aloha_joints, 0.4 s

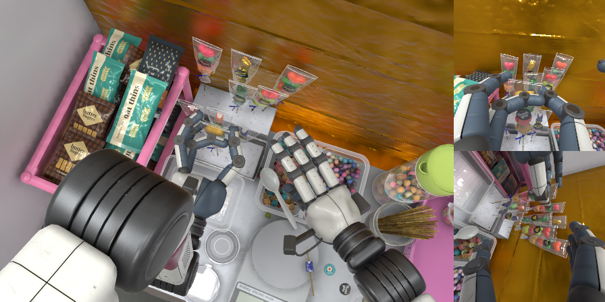R joints 63 29 114 88 -145 -12 9, 677 22 258, 55 73 -41, 33 26 91, 126, tips 0 -76 145, 23 74 147, 0 74 147, -23 74 147. L joints 109 -11 3 87 12 102 86, 692 157 270, 100 3 -4, 3 -100 -2, 0, tips 0 24 147, 23 -37 149, 0 15 122, -23 -35 149. Torso joints 28. Camera 518 83 964, 21 7 -98, 34 -94 1
[1.895, -0.194, 0.051, 1.527, 0.214, 1.788, 1.504, 0.00, 0.000, 0.024, 0.147, 0.023, -0.037, 0.149, 0.000, 0.015, 0.122, -0.023, -0.035, 0.149, 1.096, 0.500, 1.997, 1.544, -2.539, -0.206, 0.163, 1.00, 0.000, -0.076, 0.145, 0.023, 0.074, 0.147, 0.000, 0.074, 0.147, -0.023, 0.074, 0.147, 0.028]

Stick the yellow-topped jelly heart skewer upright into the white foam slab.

[1.833, -0.189, 0.042, 1.441, 0.205, 1.762, 1.497, 0.00, 0.000, 0.015, 0.145, 0.023, -0.032, 0.148, 0.000, 0.016, 0.121, -0.023, -0.029, 0.148, 1.095, 0.500, 1.998, 1.545, -2.539, -0.206, 0.163, 1.00, 0.000, -0.075, 0.145, 0.023, 0.074, 0.147, 0.000, 0.073, 0.147, -0.023, 0.073, 0.147, 0.028]
